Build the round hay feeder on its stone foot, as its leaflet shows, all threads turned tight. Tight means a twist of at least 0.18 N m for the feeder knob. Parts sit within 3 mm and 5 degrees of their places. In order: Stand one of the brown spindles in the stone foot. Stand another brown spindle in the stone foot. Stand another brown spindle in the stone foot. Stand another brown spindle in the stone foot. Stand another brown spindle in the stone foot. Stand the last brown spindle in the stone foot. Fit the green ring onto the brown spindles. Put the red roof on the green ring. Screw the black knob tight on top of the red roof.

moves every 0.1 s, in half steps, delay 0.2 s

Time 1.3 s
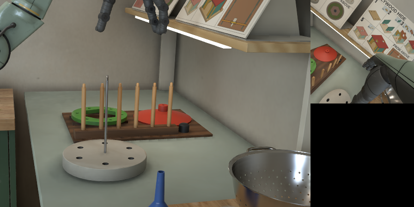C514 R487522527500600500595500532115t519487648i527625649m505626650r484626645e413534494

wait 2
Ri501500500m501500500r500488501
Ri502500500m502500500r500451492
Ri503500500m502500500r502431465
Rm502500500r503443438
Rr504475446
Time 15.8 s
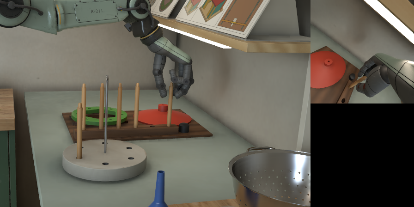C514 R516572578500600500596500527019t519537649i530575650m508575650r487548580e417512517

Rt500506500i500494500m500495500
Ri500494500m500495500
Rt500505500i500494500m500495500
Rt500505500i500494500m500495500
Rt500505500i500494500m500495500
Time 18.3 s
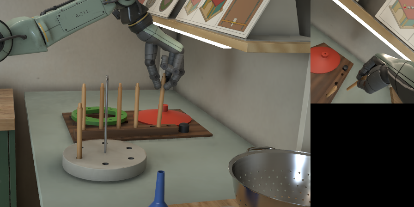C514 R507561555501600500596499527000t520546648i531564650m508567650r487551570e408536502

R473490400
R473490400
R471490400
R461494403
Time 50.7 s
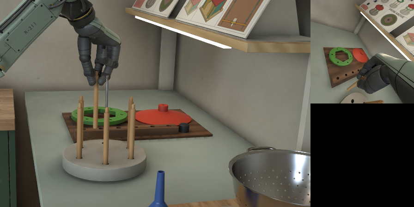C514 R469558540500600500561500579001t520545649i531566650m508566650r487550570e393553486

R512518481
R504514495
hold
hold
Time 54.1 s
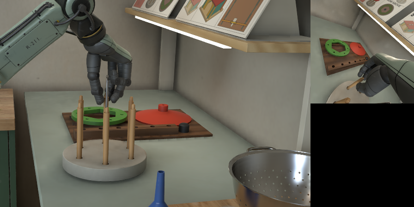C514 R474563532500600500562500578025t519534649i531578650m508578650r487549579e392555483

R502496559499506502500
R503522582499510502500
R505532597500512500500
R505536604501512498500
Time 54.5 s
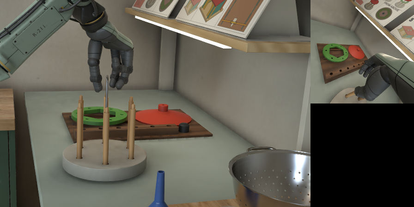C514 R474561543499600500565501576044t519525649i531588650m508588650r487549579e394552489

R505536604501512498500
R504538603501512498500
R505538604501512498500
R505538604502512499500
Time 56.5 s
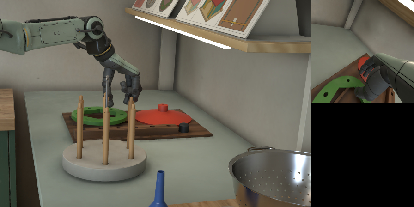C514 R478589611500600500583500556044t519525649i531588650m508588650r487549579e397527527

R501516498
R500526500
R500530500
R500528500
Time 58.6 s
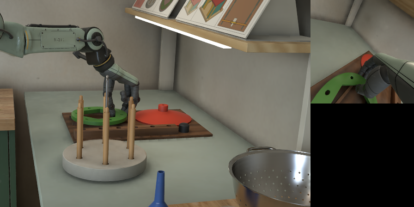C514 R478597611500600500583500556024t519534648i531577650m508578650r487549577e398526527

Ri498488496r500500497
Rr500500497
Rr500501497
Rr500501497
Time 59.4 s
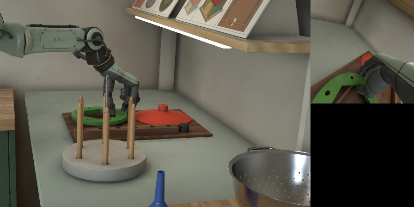C514 R478595611500600500583500556023t519534649i531577650m509577650r487550569e398526527

R501434490500502500500r500501499
R505436468499506502500
R508446442499508502500
R514450423499512502500
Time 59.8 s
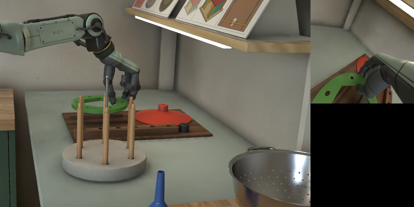C514 R479583607500600500584499554023t519534649i531577650m509577650r487551568e397530524

R515452411498514501500
R516450409497514503500
R515450411497514503500
R519446412498514501500
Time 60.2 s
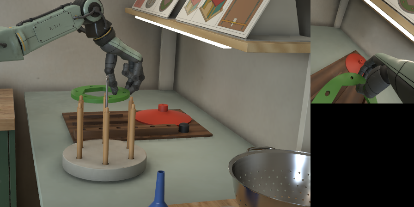C514 R482572589500600500589500546023t519534649i531577650m509577650r487552568e396538515

R519444414499514502500
R518440416499514504500
R519436418497514503500
R521436419497514503500
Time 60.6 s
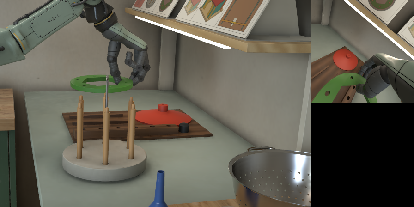C514 R485560570499600501593501536023t519534649i531577650m509577650r487552568e398541508

R520442416497514503500
R518450409498514501500
R517458405499514502500
R516468401499514504500
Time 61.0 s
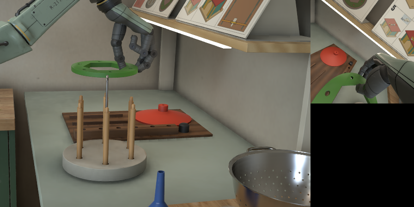C514 R489548552498600500596501526023t519534649i531577650m509577650r487552568e402540503

R517476399497516503500
R514488400498514501500
R513500406499512502500
R509522426499510502500
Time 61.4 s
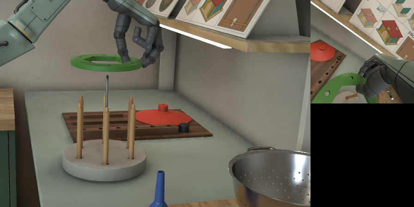C514 R492543530497600500599503516023t519534649i531577650m509577650r487552568e406541495

R505544447498506501500
R503558468
R503558484
R502548492
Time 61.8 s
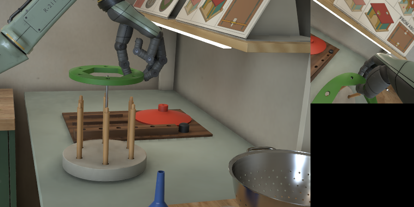C514 R493551518497600500599503511023t519534649i531577650m509577650r487552568e403546488

R501532498
R500516500
hold
hold
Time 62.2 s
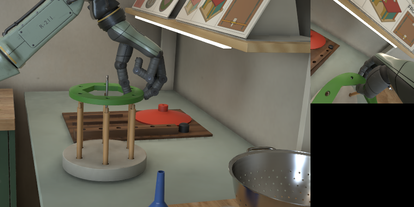C514 R494559517497600499599503511023t519534649i531577650m509577650r487552568e399549486

hold
hold
R498504499500504500500
R500508500
R500512500500502500500
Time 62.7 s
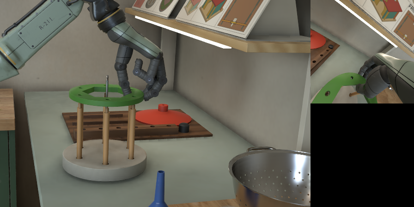C514 R494559517497600500599503510023t519534649i531577650m509577650r487552568e399550486

R500512500
R500514500
R500514500
R498510499
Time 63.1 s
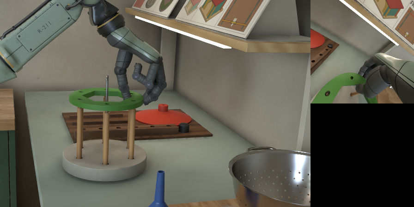C514 R494562517497600500600503509023t519534649i531577650m509577650r487552568e398550486

hold
hold
hold
R500502500500500500500t502517495i499492498m499492497
Rt501506499i500497499m500497499
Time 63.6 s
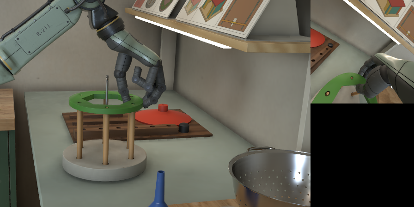C514 R494563517497600500600503509024t519534649i531577650m508577649r487552568e397551486

Rt500499500i500501500m500501500
hold
Ri500501500m500501500
Rt500500499i500501500m500501500
Rt500498500i500503500m500503500
Rt500494500i500506500m500506500r500499503
Rt500495500r500497507
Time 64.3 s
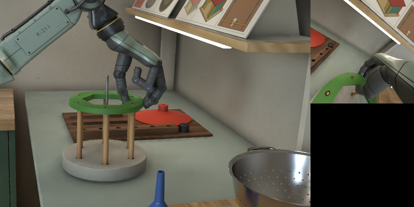C514 R493563517497600500600503509028t519532648i531579650m509579650r487552568e397551485

Rt500497500r500497508
R500498500r500499507
R500488500t500497500i500504500m500503500r500500505
R500474500
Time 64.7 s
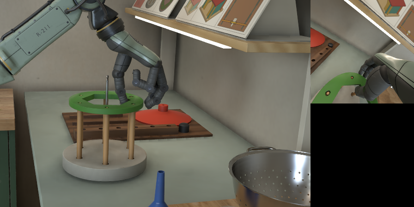C514 R493563517497600500600503509039t519527648i531585650m509585650r487548575e397551485

R500458500
R500448500r500500501
R500454500
R500470500
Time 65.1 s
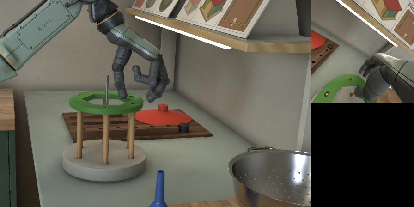C514 R493557517497600500600503509045t519524648i531588650m509588650r487549579e400548487

R500484500
hold
hold
hold
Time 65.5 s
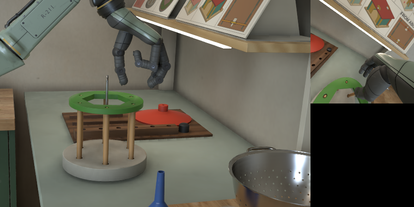C514 R493551517497600500600503509045t519524648i531588650m509588650r487549580e402547487

B502500503
B508500512
B516500526
B523501539
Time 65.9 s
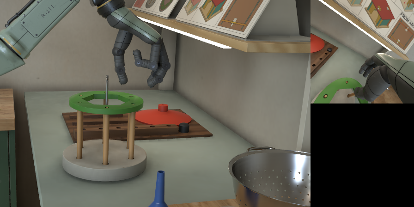C514 R493550519497600500599503510045t519524648i531588650m509588650r487549580e403547489

R504504507 B529501549
B533502554
B534502556
B533502555
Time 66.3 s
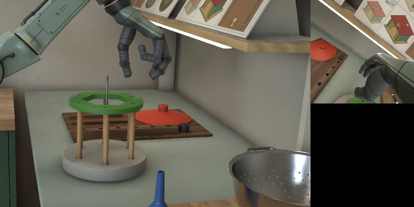C514 R495551548497600499597503524045t519524648i531588650m509588650r487549580e409547505

B531502550
B527501543
B521501532
B512500520
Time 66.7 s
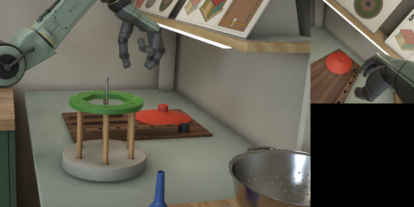C514 R491551580497600499592503539045t519524648i531588650m509588650r487549580e414547523

R499498496 B505500508
R498496491
R500496494
hold
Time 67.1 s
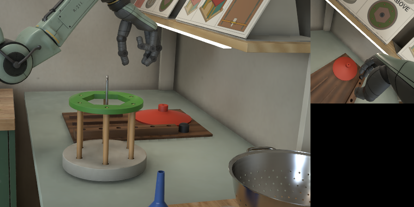C514 R490551586498600498591503542045t519524648i531588650m509588650r487549580e415547528

hold
hold
hold
hold
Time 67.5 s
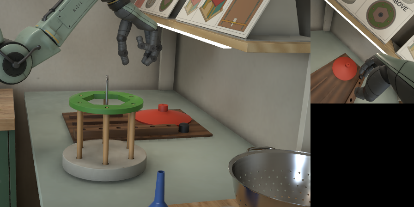C514 R491551586497600499591503542045t519524648i531588650m509588650r487549580e415547528

hold
hold
R507510510
R515522521500498500500
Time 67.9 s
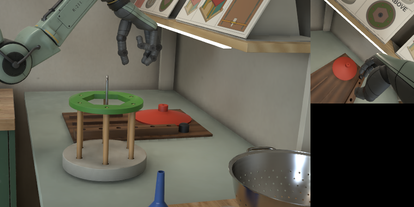C514 R490551586498600499591503542045t519524648i531588650m509588650r487549580e415547528

R527538535501496498500
R539554551501494498500
R545562559502494499500
R549564562503494497500
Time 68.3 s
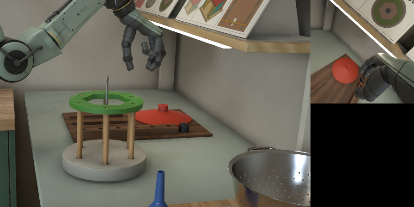C514 R496559593498600498589503545045t519524648i531588650m509588650r487549580e416545530

R547564561503494497500
R545562561503494497500
R540556555503494497500
R536552550503496497500
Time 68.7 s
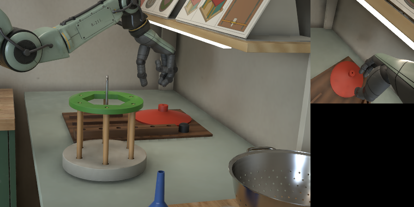C514 R507573607498600499587502549045t519524648i531589650m509588650r487549580e421538535

R528546539503498497500
R518538524503498497500
R508526509
R502512501
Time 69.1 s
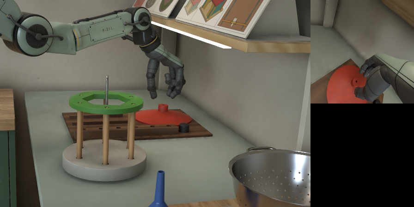C514 R513583615499600500586501551045t519524648i531589650m509588650r487549580e425530539

R500502500501500498500
hold
hold
hold
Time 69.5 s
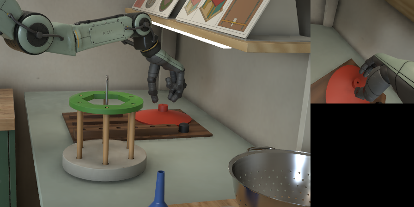C514 R513585615500600500586500551045t519524648i531589650m509588650r487549580e425530539

R500514500
R500528500
R500536500
R500532500
R500518500
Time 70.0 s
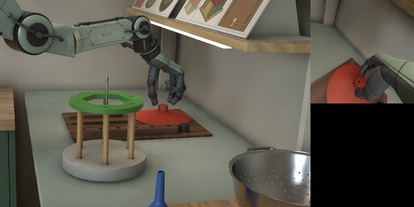C514 R513589615500600500586500551045t519524648i531589650m509588650r487549580e425530539

hold
hold
Rt501502500i500499500m500498500
Rt501505500i500495500m500495500
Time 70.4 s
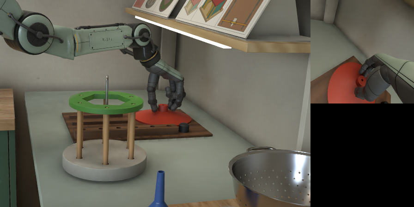C514 R513592615500600500586500551045t519524648i531589650m509588650r487549580e425530539

hold
Rt500504500i500495500m500495500
Rt500503500i500495500m500495500
Rt500503500i500495500m500495500
